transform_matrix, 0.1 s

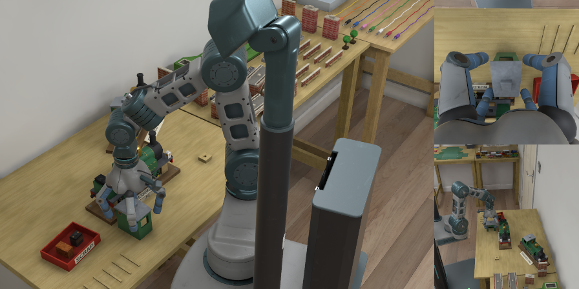R 366 -60 67, 0 0 -100, 87 49 0, 102, tips 0 -60 158, 55 0 158, 0 61 158, -55 0 157. Base. Camera -258 888 1121, 30 -74 -60, -93 -37 -1
matrix: -0.489 0.872 -0.002 0.366 0.872 0.489 0.003 -0.060 0.004 0.000 -1.000 0.067; gripper: 0.102; thumb: 0.000 -0.060 0.158; index: 0.055 0.000 0.158; middle: 0.000 0.061 0.158; ring: -0.055 0.000 0.157
base: 0.000 0.000 0.000

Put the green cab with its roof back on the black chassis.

matrix: -0.489 0.872 -0.001 0.366 0.872 0.489 0.004 -0.060 0.004 0.001 -1.000 0.062; gripper: 0.095; thumb: 0.000 -0.058 0.158; index: 0.058 0.000 0.158; middle: 0.000 0.058 0.158; ring: -0.058 0.000 0.157
